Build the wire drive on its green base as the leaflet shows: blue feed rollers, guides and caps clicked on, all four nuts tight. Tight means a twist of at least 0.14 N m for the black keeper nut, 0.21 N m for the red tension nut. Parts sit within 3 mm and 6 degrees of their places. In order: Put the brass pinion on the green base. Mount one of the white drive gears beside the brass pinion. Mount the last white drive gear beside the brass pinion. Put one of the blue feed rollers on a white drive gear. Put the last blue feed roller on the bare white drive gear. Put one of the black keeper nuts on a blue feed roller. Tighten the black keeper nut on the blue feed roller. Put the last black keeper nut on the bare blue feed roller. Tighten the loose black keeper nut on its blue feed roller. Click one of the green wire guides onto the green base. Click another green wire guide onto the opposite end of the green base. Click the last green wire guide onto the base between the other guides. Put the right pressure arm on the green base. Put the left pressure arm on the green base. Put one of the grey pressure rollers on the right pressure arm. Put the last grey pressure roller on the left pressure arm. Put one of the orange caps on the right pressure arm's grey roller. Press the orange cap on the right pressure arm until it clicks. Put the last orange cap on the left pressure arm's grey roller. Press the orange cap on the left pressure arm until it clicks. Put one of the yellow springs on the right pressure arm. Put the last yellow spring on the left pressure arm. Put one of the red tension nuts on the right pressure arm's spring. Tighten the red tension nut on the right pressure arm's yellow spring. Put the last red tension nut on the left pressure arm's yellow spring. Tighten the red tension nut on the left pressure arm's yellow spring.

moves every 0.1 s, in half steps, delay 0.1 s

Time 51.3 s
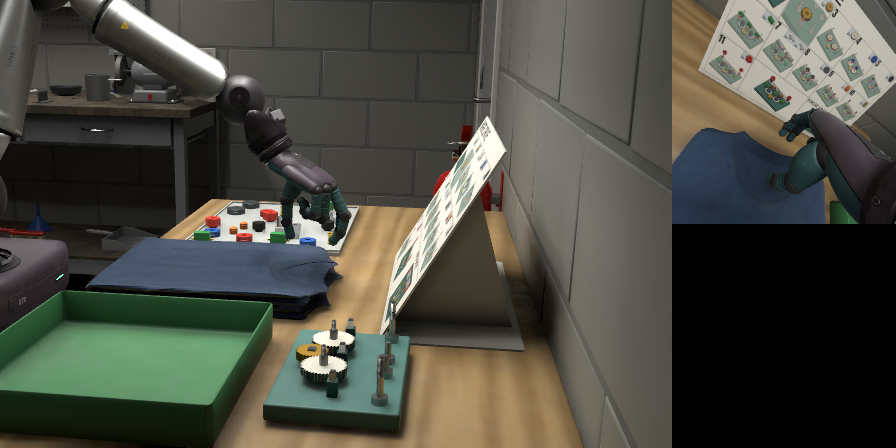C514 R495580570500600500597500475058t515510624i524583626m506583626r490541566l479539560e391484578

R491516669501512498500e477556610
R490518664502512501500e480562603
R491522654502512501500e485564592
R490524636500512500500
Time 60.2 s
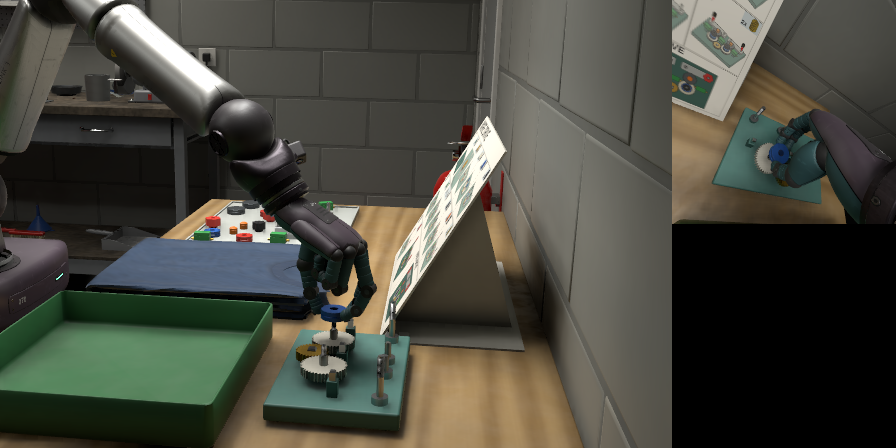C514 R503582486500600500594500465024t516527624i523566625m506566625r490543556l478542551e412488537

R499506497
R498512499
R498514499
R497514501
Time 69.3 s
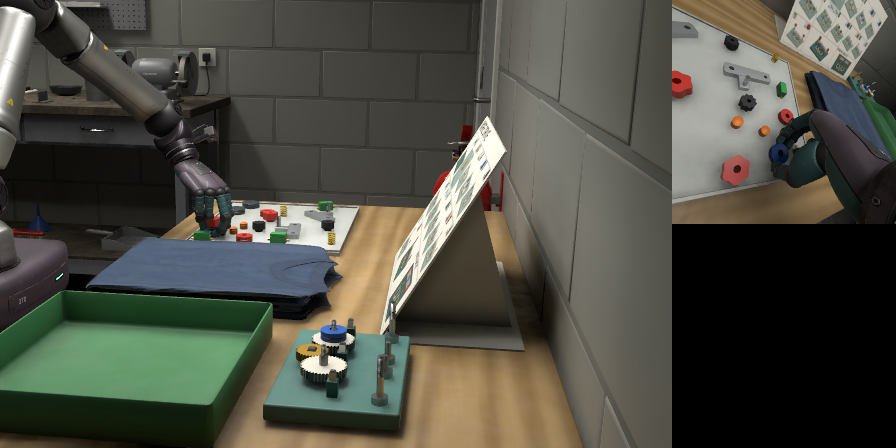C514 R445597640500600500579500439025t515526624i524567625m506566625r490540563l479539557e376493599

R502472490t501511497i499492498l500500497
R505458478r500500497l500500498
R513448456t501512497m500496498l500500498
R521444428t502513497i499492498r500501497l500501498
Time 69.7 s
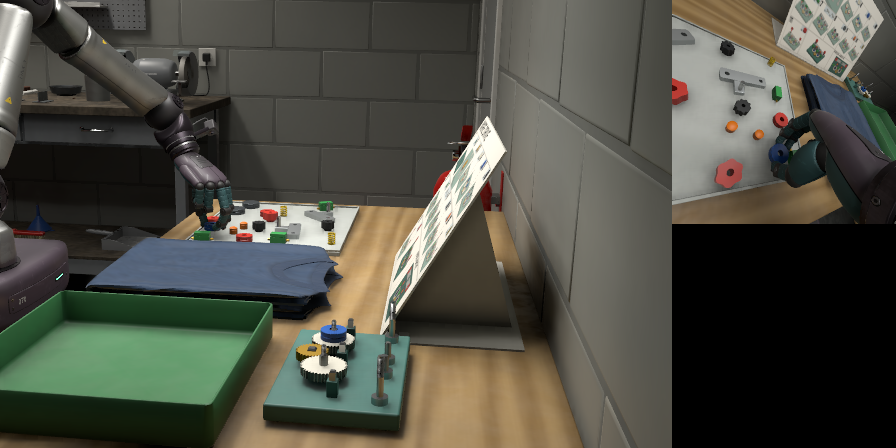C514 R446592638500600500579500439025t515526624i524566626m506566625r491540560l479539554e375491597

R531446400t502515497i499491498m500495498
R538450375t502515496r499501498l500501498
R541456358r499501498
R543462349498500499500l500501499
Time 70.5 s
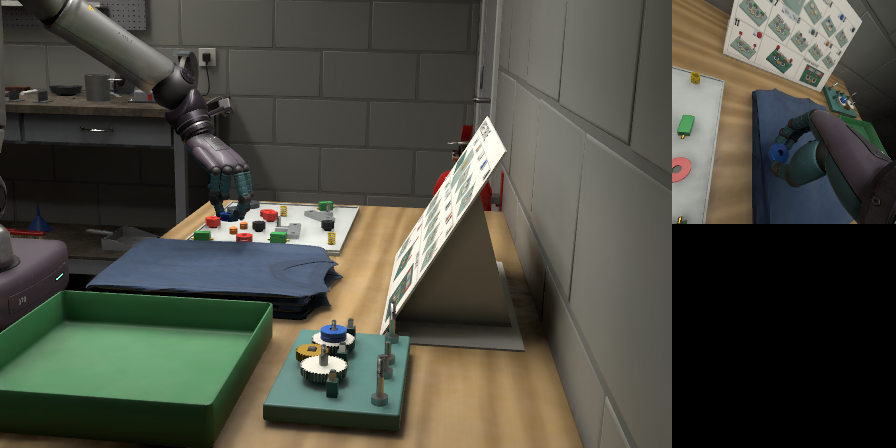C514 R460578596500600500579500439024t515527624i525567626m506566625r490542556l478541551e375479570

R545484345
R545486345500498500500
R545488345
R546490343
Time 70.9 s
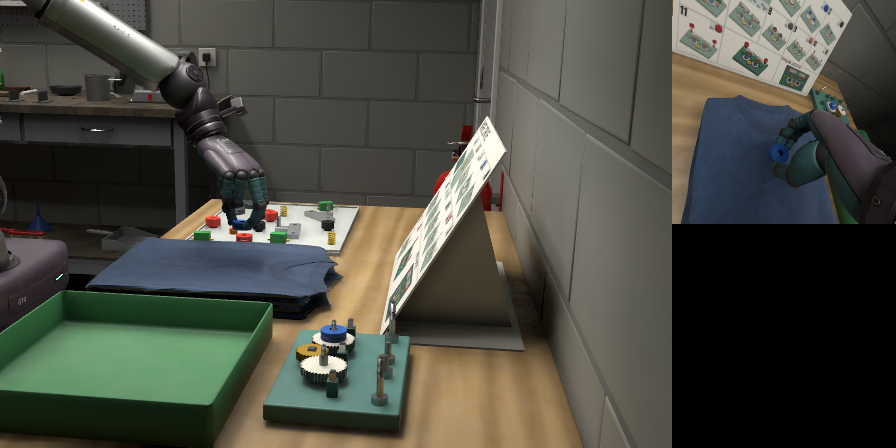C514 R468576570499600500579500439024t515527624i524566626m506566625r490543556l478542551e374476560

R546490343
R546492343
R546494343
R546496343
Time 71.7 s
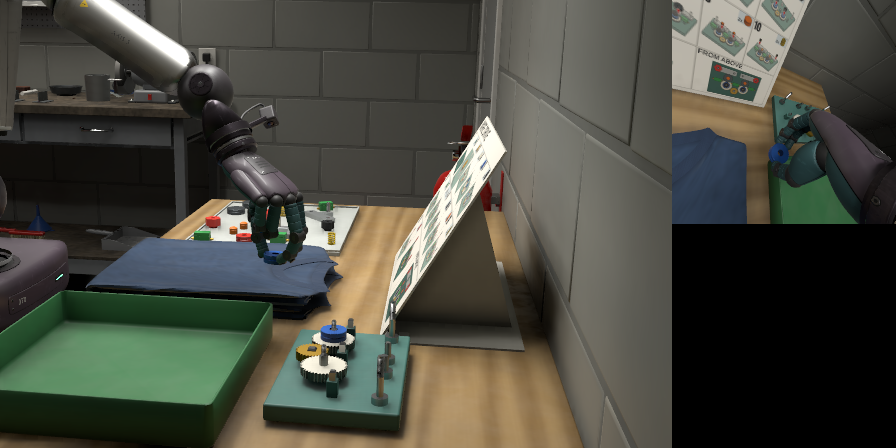C514 R485575517500600500580501440024t515527624i524566626m506566625r490543556l478542551e387478557

R546504343
R544506342
R541510348
R538512361
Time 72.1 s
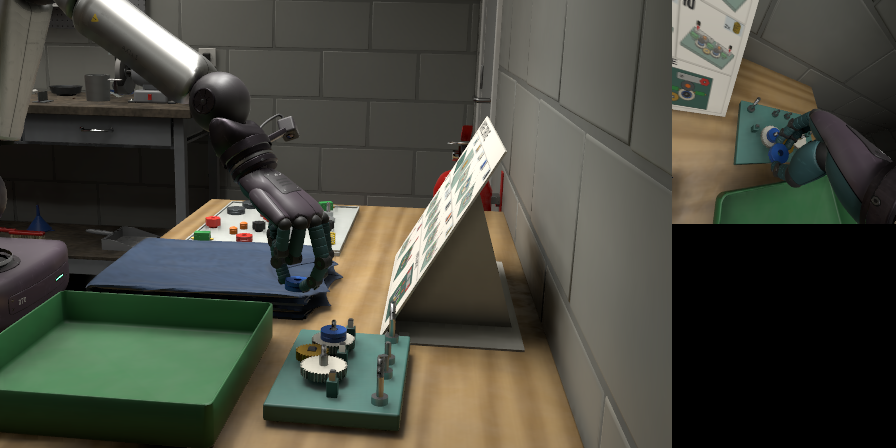C514 R493576491500600500580500440024t515527624i524566626m506566625r490543556l478542551e401482547

R533516381
R528516403
R519518428
R512518453
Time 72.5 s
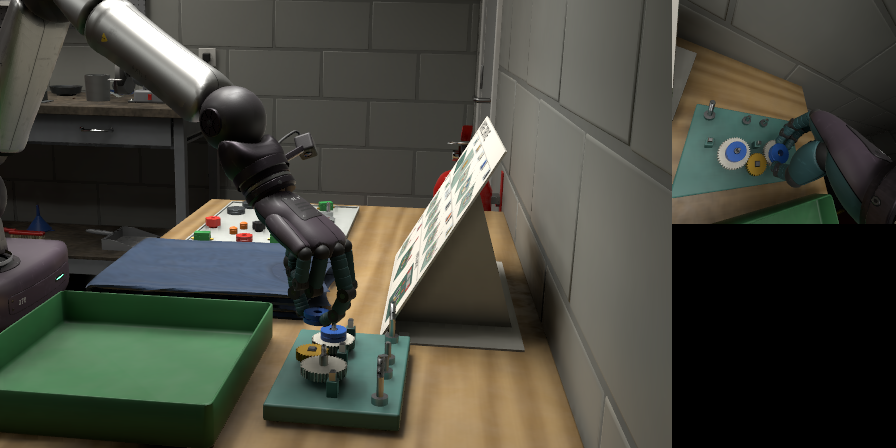C514 R499578471500600500580500440024t515527624i524566626m506566625r490543556l478542551e410488534

R507518475
R503514488
hold
hold
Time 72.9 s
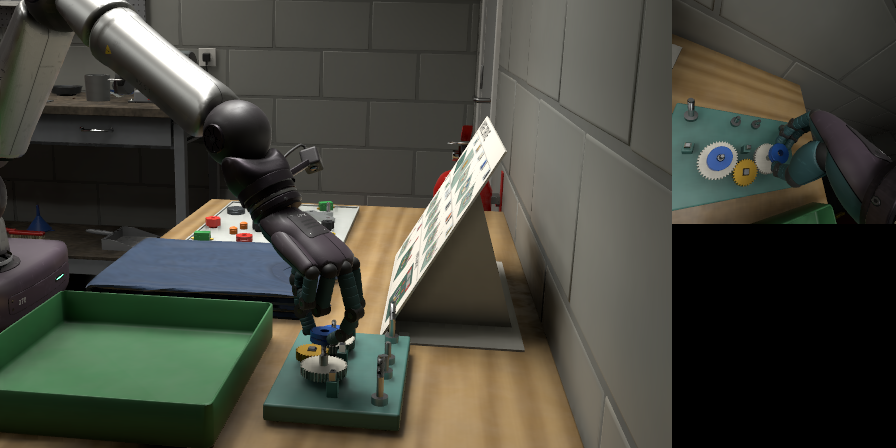C514 R501581466500600500580500440024t515527624i524566626m506566625r490543556l478542551e414491529

R497500501t503514497i498489497
hold
R497500501500498500500
hold
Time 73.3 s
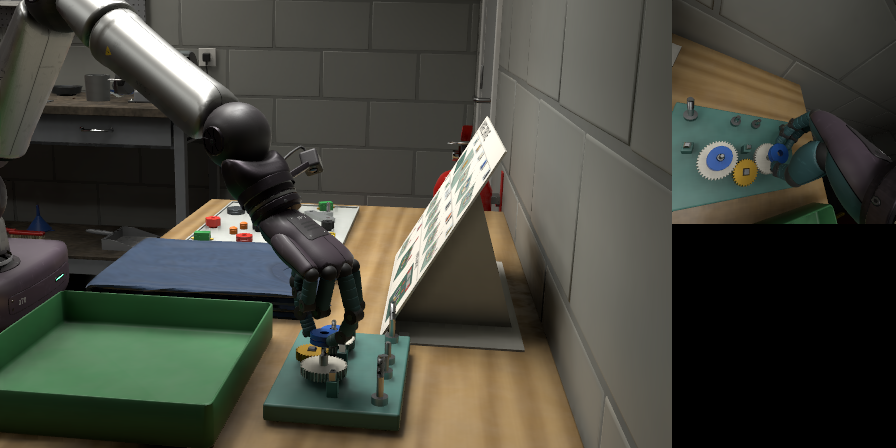C514 R501582466500600500580500440025t516526625i524566626m506565625r490543556l478542551e414491529

hold
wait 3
R499496502t501515496m500497499
R498496504
hold
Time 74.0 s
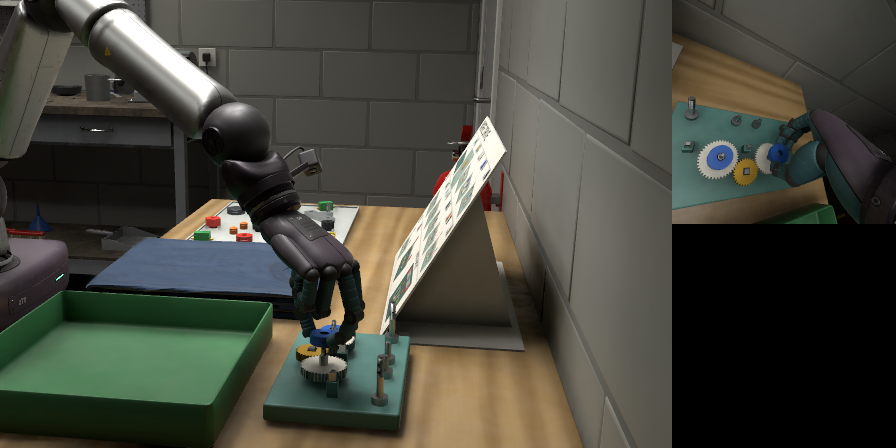C514 R501582466500600500581500441025t516526625i524566626m506565625r490543556l478542551e414491529

hold
hold
R496500498503500497500
R497504497506500496500
R495508496506500496500
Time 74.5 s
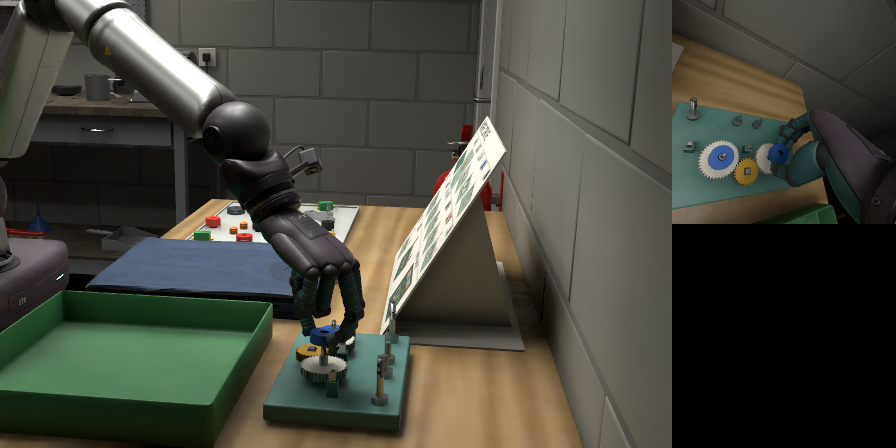C514 R501582467500600500581500441025t516526625i524566626m506566625r490543556l478542551e413491529

R496512498
R498514499
R499514502
R500512500
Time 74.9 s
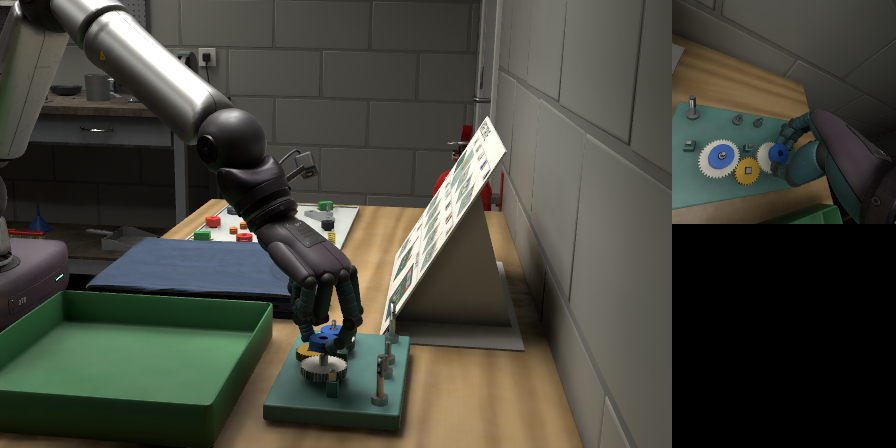C514 R500584466502600503581500441025t516526625i524566626m506566625r490543556l478542551e413491527

R497510501
R497508501
R497508501
hold
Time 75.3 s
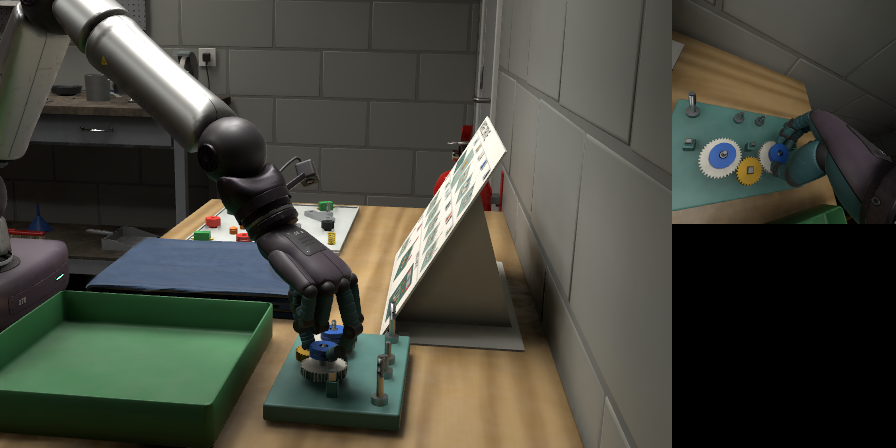C514 R500586466502600503581500441025t516526625i524566626m506566625r490543556l478542551e414492526

hold
hold
hold
R498504499
R498508499
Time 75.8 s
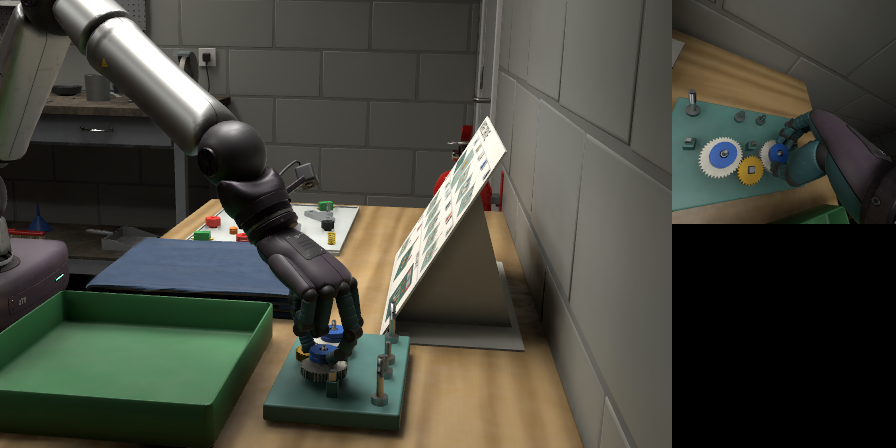C514 R500587466502600503581500441025t516526625i524566626m506566625r490543556l478542551e414492526

R498510499t500514496
R497508501
hold
hold
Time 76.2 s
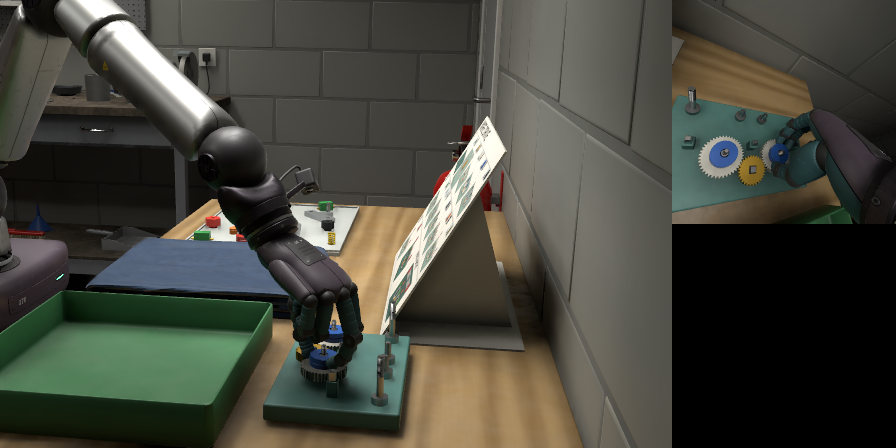C514 R500588466502600503581500441025t515526624i524566626m506566625r490543556l478542551e415492525

hold
Rt501507499i499495499m500498500
R498496499t500499500i500499500m500499500
R498492499t500498500i500502500m500502500
R497484501t500496500i500504500m500504500
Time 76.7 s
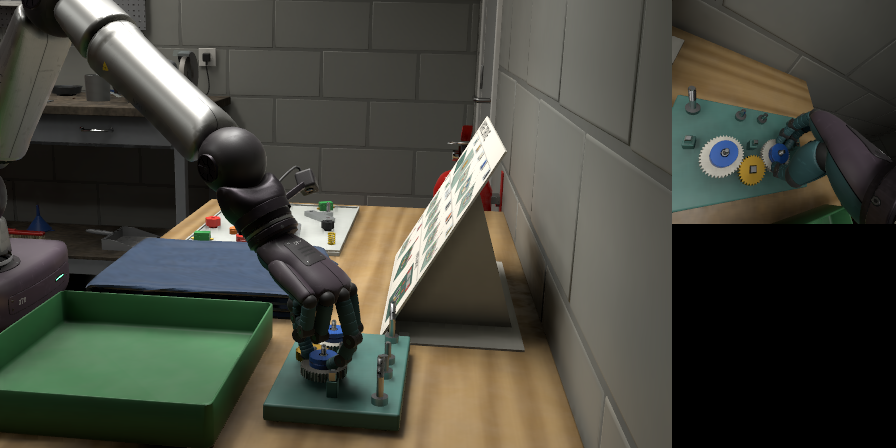C514 R500588466502600503581500441026t515526625i524567626m506566625r490543556l478542551e415492525

R497468512t500495500i500507500m500507500r500499502l500499501
R499454526500498500500r500496504l501498505
R499452556500496500500r500499505l500499503
R501456586500494500500t501500500i500500499r500499503l501498506
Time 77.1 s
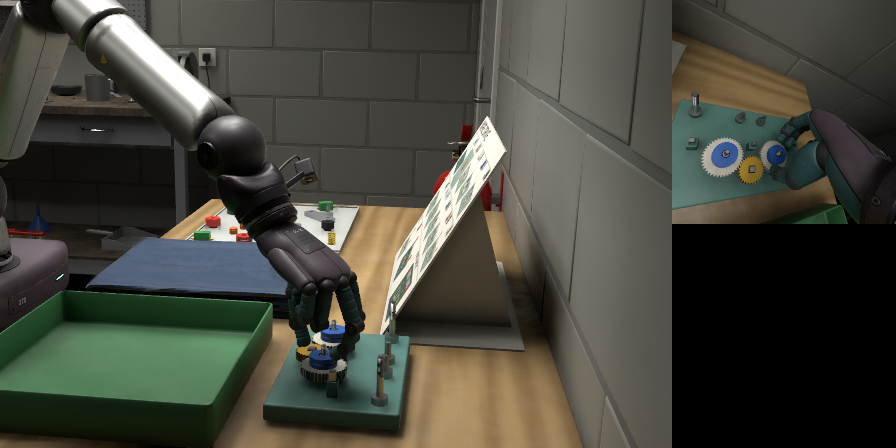C514 R500584468502600503581500441037t514521625i524573626m506572625r490542558l478541552e413491527

R501464621500492500500r500500506
R501468645500490500500
R501476660500488500500l500500502
R500482667499486502500r500500502
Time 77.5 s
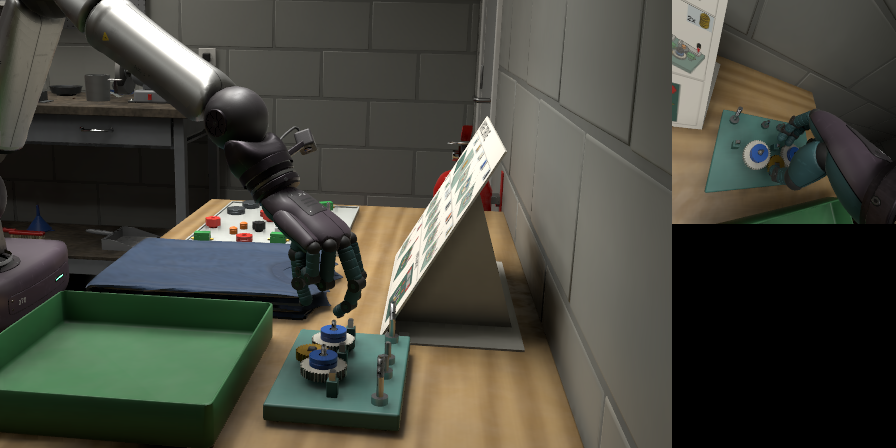C514 R501578486502600503583500445038t515520625i524573625m506573625r490540564l479539558e408486538

R501490669499486502500
R501494669499488502500e470488578
R500496668500488500500e473492576
R500496668500488500500e474496569
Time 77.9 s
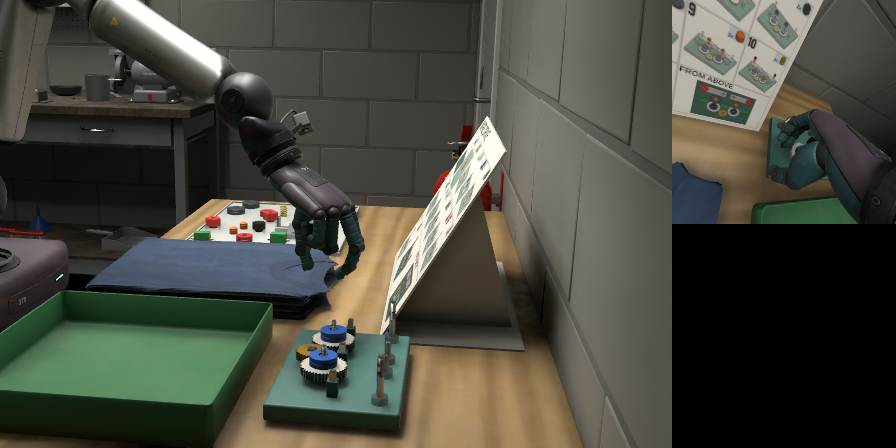C514 R501576514501600502587500451038t515521625i524573625m506573625r490540566l478539559e401482551

R500500668500486500500
R500502668499486502500
R501504669500486500500
R502504667500488500500
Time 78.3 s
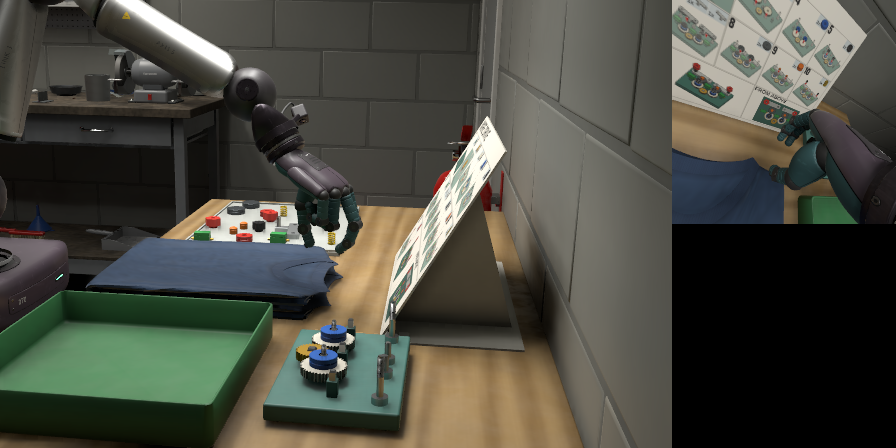C514 R501576543501600502591500458038t515521625i524573625m506573625r490540566l478539559e397482562

R500506667500488500500
R500506667500488500500
R500508668499488502500
R500510668500486500500
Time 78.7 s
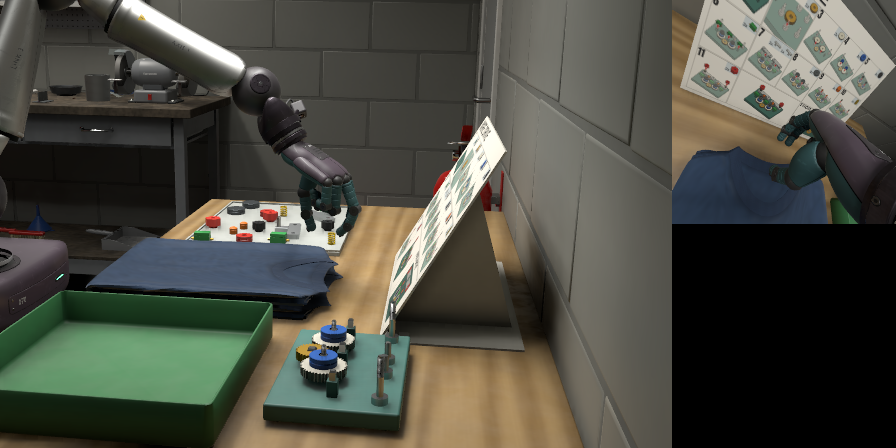C514 R501577571501600501593500464038t515521625i524573625m506573625r490540566l478539559e396484573

R500512668500486500500
R500514667500486500500
R500514667500488500500
R500516667500488500500
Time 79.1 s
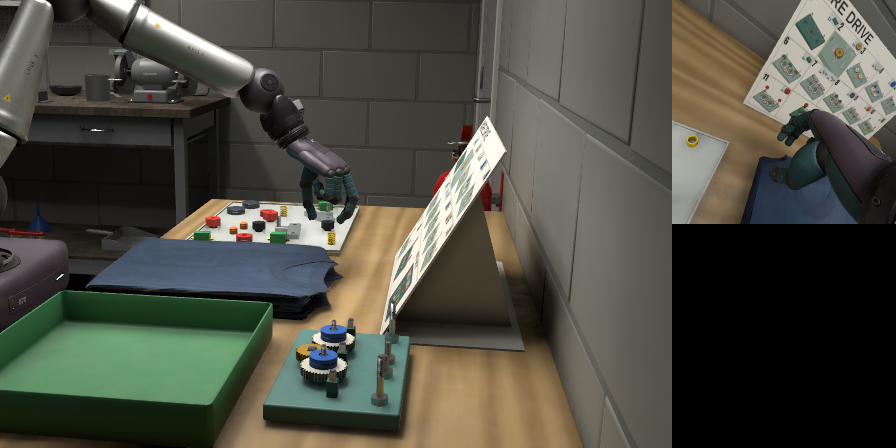C514 R502579600500600501596500472038t515521625i524573625m506573625r490540566l478539559e397489584

R500518667500488500500
R499520664500488500500
R500522653500488500500
R498524637500488500500
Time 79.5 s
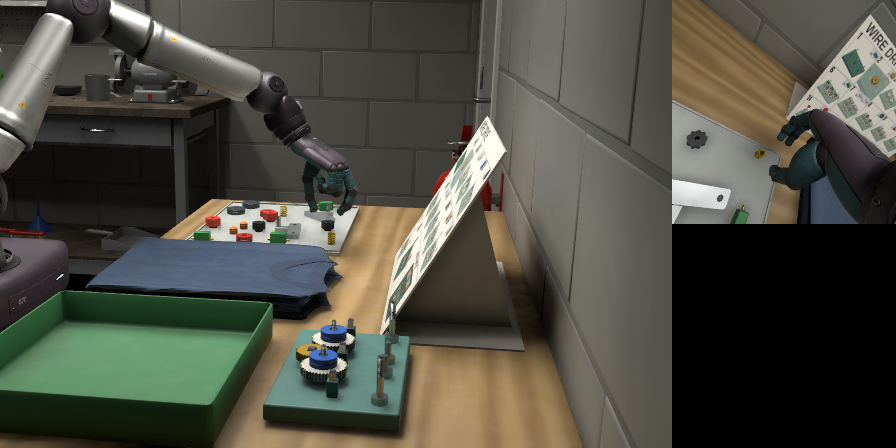C514 R502582628500600500598500478038t515521625i524573625m506573625r490540566l478539559e400497596

R498524613500490500500
R499524591501492498500
R498522563
R498520539
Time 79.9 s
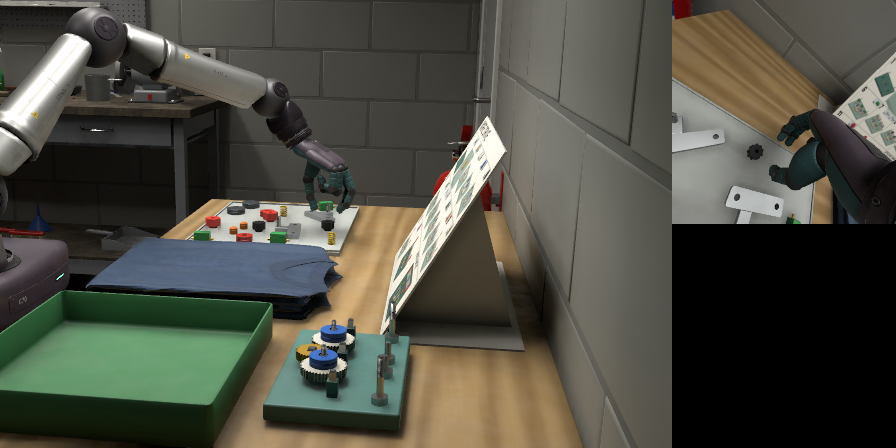C514 R502586649500600500599500484038t515521625i524573625m506573625r490540566l478539559e403507605

R499516517
R498512505
hold
hold
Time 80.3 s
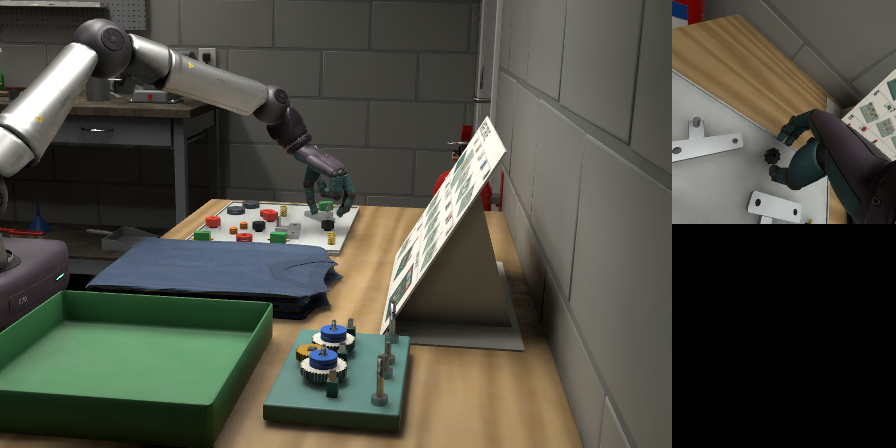C514 R502590654500600500599500485038t515521625i524573625m506573625r490540566l478539559e404511607

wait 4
R499496497
hold
hold
R497508497t500503499m500499499
R497518497500498500500t500508499i499498500m500497499r500500499l501500499
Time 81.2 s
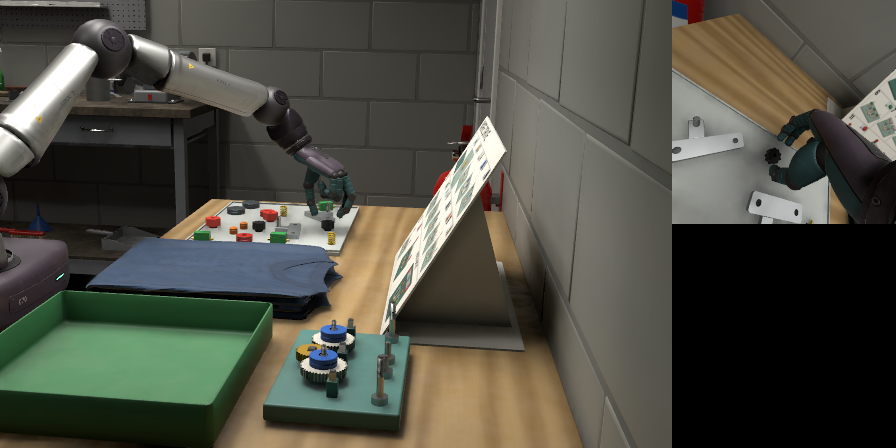C514 R502590654500600500599500485038t515521625i524573625m506573625r490540566l478539559e404511607

R497526497t500503500i499500500m500499500r500499500l501500500
R497526497t500506499i500497500m500497500r500500499l501500499
R499520497t500497501i500499501m500500501r500500501l500500501
R498514499
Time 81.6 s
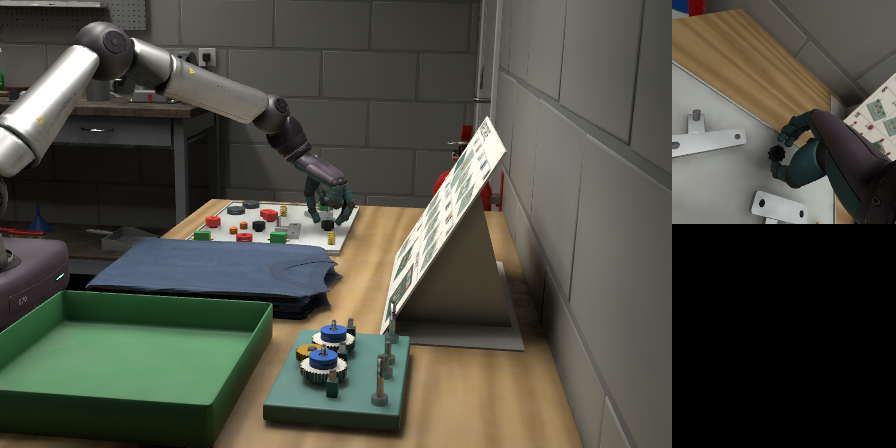C514 R502594654500600500599500486030t515527624i523571625m506571625r490540565l479539559e404512608

R498508499
Rt500498500
hold
hold
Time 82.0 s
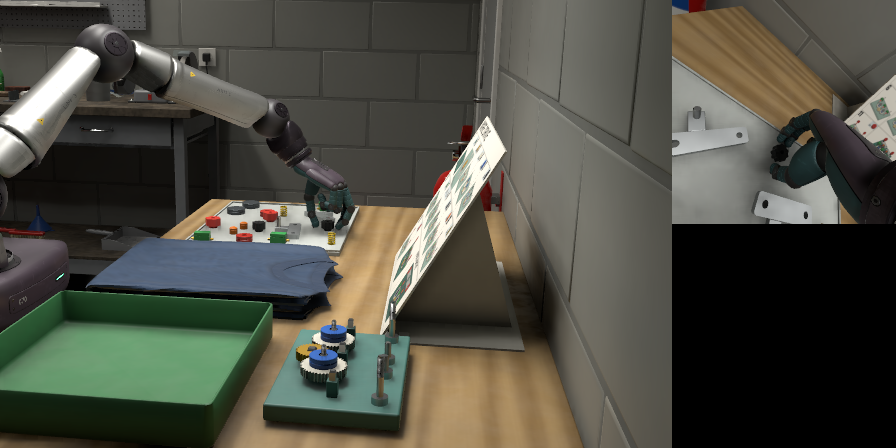C514 R502596654500600500599500486034t515523625i523571626m506571625r490540566l479539560e405513609

hold
Rt500505500i500493500m500495500
hold
Rt500505500i500493499m500495500
Rt500505500i500492499m500495500
Rt500505500m500495500
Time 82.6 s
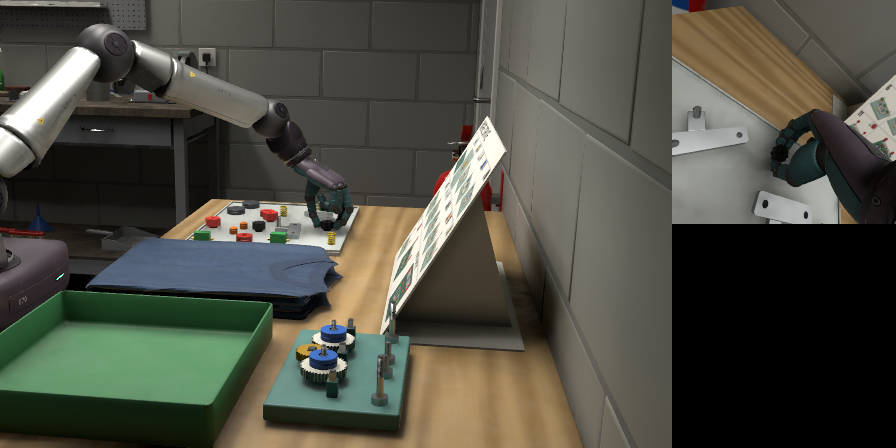C514 R502596654500600500599500486024t515527625i523565626m506567625r490540566l479539560e405513609

Rt500500499i500499500m500495500
Rm500494500
Rt501504499i500497499m500499499
Rt501510499i500494499m500499499r500500499l500500499
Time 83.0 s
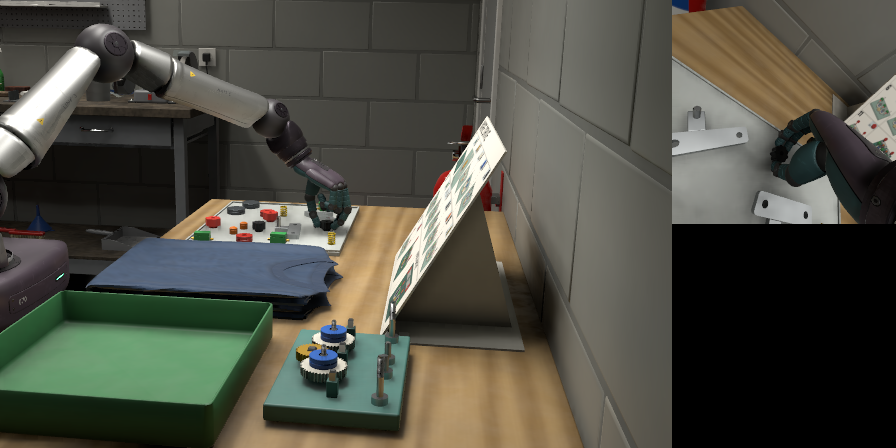C514 R502596654500600500599500486021t515526624i524563626m506562626r490540566l479539560e405513609

Rt501515497i499493498m500497498r500500497l501500497
R498496499t500513497
R497488497i498493498r500500497
R497480492t501511497i499492498m500495498r500500497l501500497
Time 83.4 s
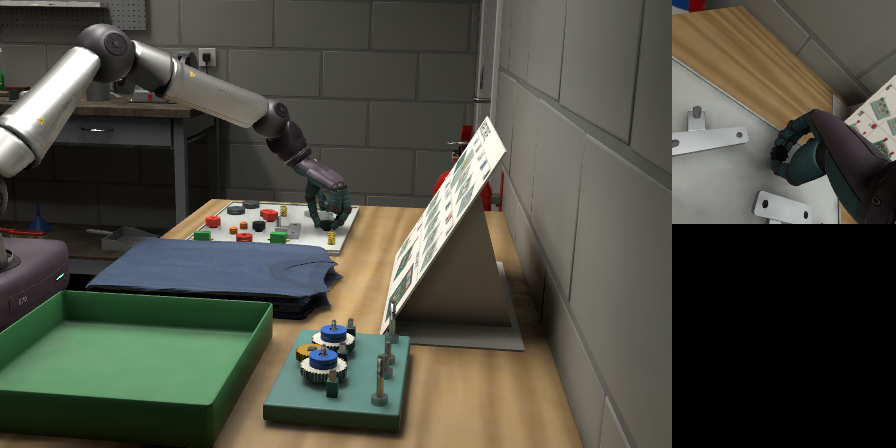C514 R502596654500600500599500486019t515529624i524562626m506562625r490540564l479539557e405513609

R497472472500496500500
R498468451500490500500r500500497
R498468420500484500500t502512497r500500497l500500498
R498468396500478500500l500500498
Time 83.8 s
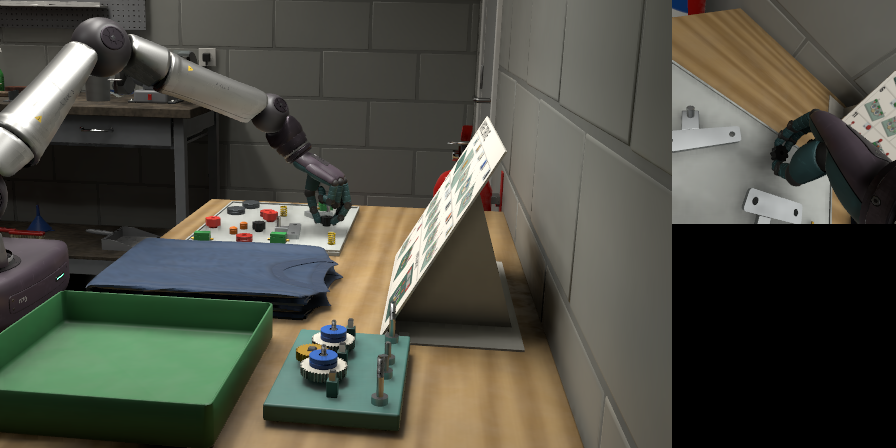C514 R502592651500600500599500488018t514528624i524562626m507562625r490540561l479539555e404509606

R497470369500472500500t502513497r500501497
R496470352500468500500l500501498
R495472340500466500500i498492497
R494474337500466500500t503513497i498491497m499494498r499501499
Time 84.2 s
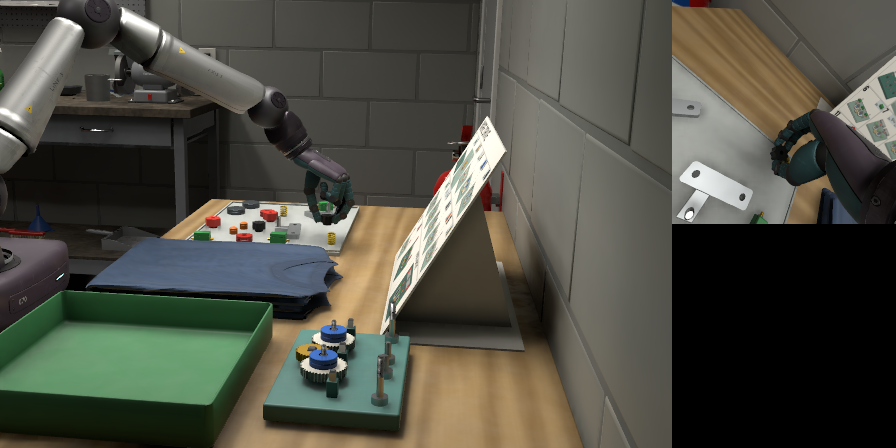C514 R502588631500600500600500503018t514529624i525562626m507562625r491541558l479540552e403496592

R494476336500466500500t503514496l500501499
R494478337500466500500t503515496r499501499e505458360
R495478340500466500500t502515496r500501499e500470373
R495480344500468500500r500502499l500501500e497478385
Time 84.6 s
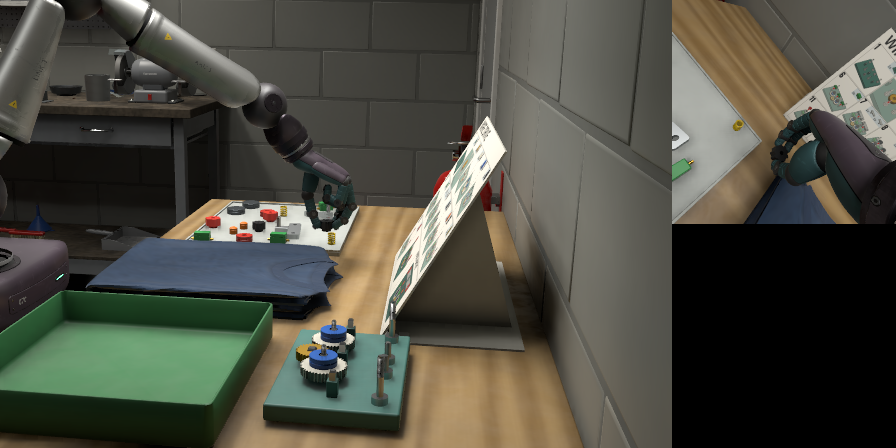C514 R502584603500600500597500523018t515528625i524562626m506561625r490541557l478541551e404486568

R496482347500468500500e496488386
R497484350500468500500e498494387
R497486345500468500500
R496486341500466500500
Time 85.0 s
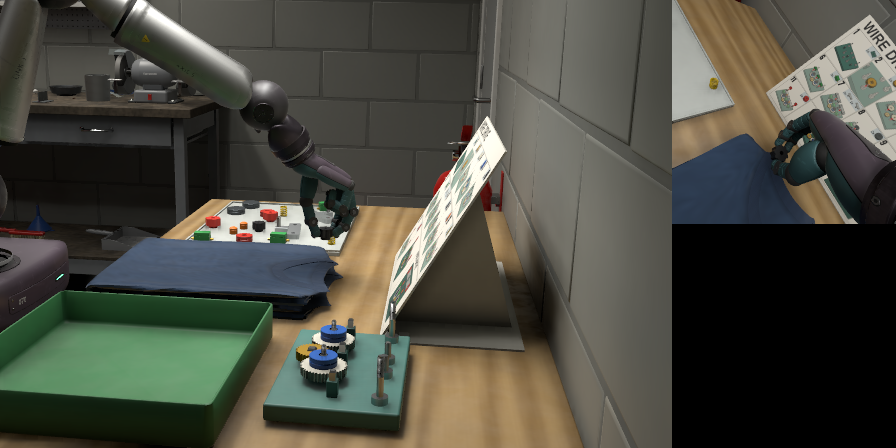C514 R501581578500600500592500540018t515528625i524562626m506561625r490543556l478542551e404483548

R497486334500466500500
R496486332500464500500
R496486332500464500500
R496488332500464500500
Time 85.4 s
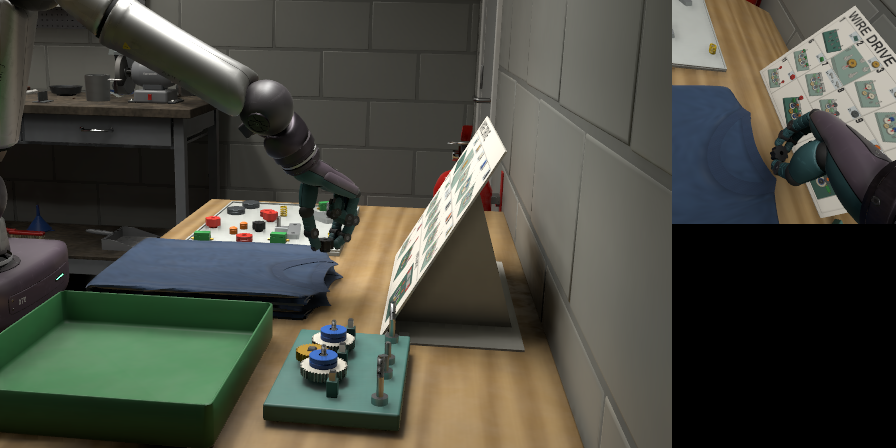C514 R501579551500600500582500557018t515528625i524562626m506561625r490543556l478542551e403485531

R495490334500466500500
R495492334502466501500
R495494334500466500500
R495494334500466500500
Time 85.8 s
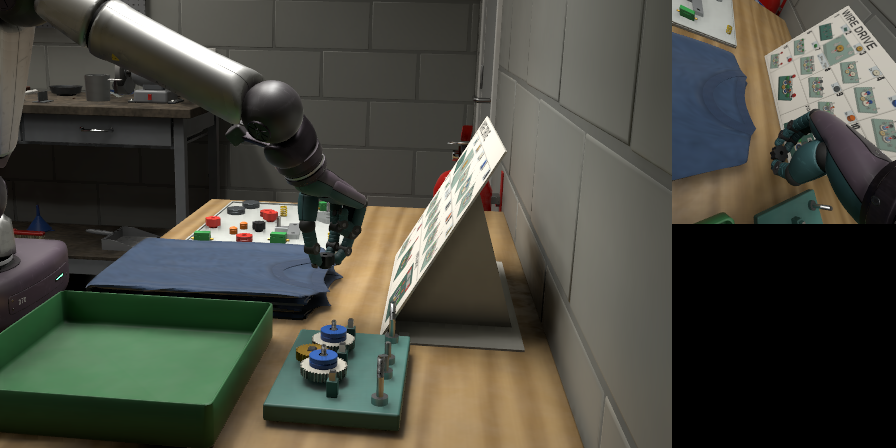C514 R501577523500600500568500573018t515528625i524562626m506561625r490543556l478542551e406490516

R495496334500466500500
R494498336500466500500
R494502342499466502500
R494504355499470502500t501515496i498490497
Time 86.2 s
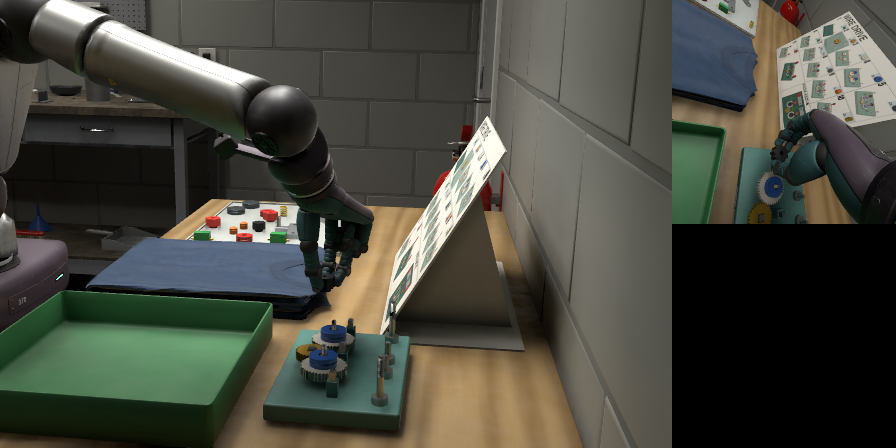C514 R501576495500600500552500585018t515528625i524562626m506561625r490543556l478542551e411502502

R495506378499474502500
R496510400500478500500
R497514429500484500500
R497516453500490500500
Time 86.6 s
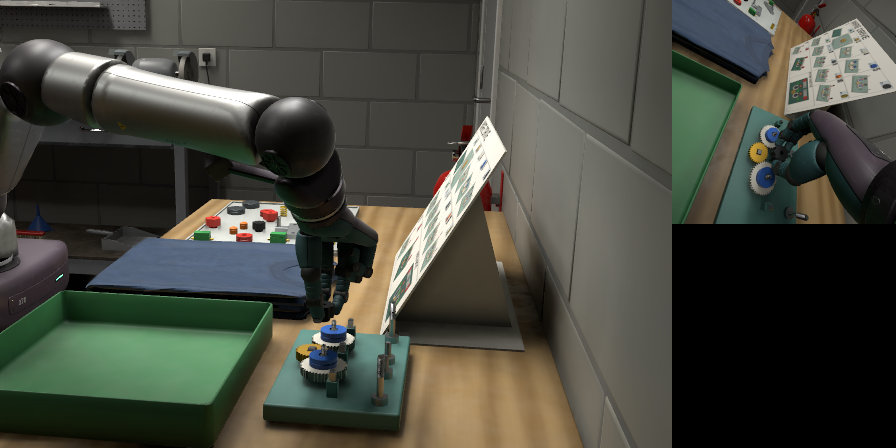C514 R501578472500600500538500593018t515528625i524562626m506561625r490543556l478542551e420519492

R496516474
R498512490
hold
R499502502498500499500
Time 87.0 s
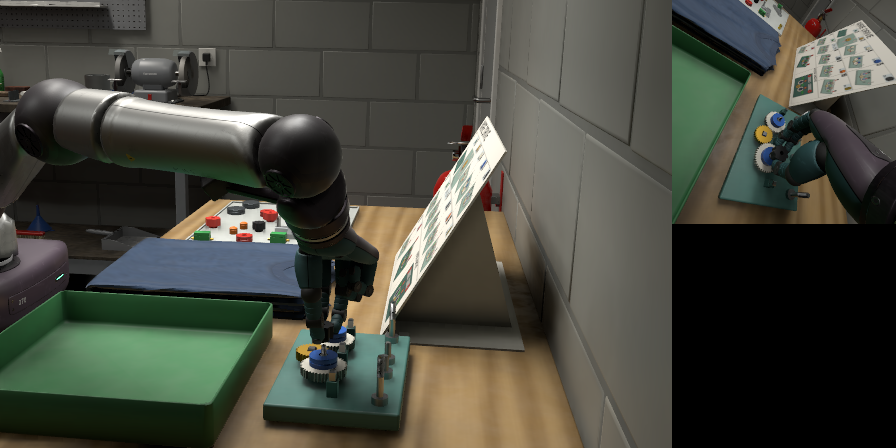C514 R500581466500600501533499594018t515529625i524562626m506561625r490543556l478542551e423528489

hold
hold
hold
hold
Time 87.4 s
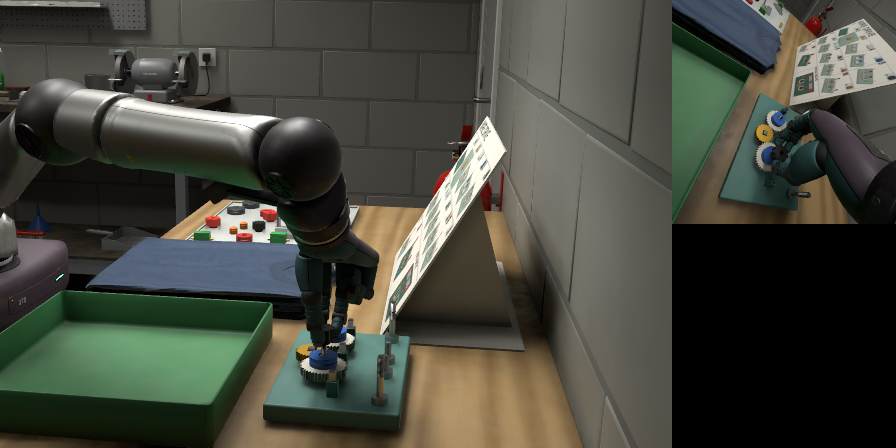C514 R500581466500600500533500594018t515529625i524562626m506561625r490543556l478542551e423528489

hold
R498498504
R498498505
hold
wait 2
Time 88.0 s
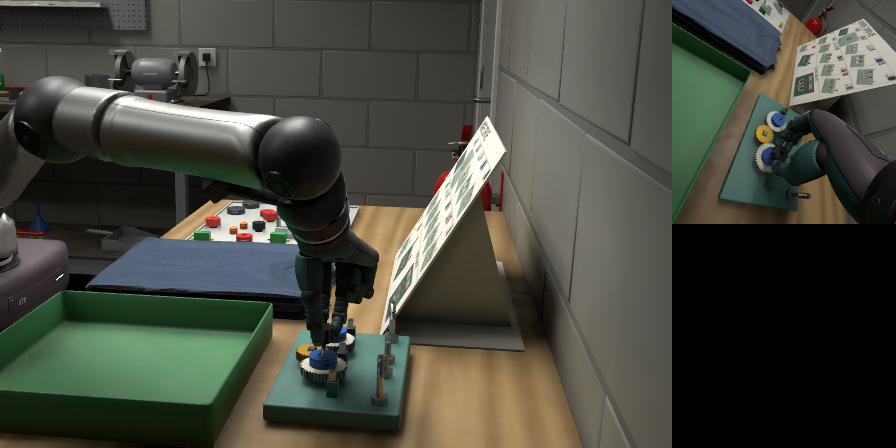C514 R500581466500600500533500594018t515529625i524562626m506561625r490543556l478542551e423527490

R498500504
R500500504
R500502504
R500504504
R498508504
R499508502
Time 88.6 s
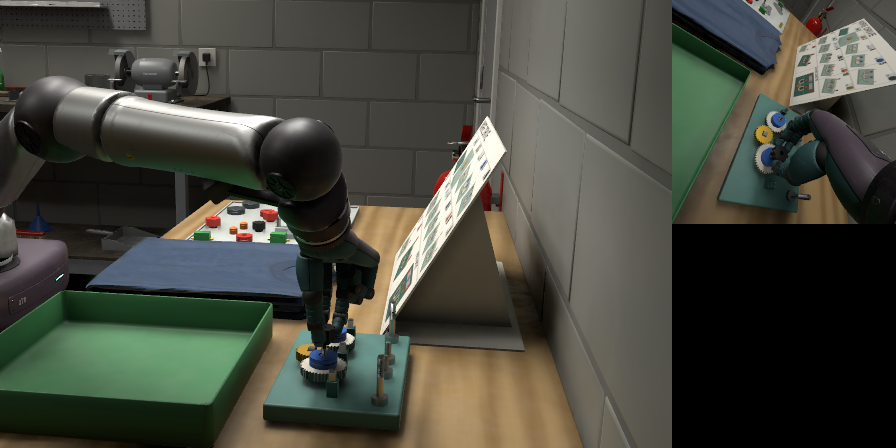C514 R501581467500600500533500594018t515529625i524562626m506561625r490543556l478542551e423527490

R497506501
hold
hold
hold
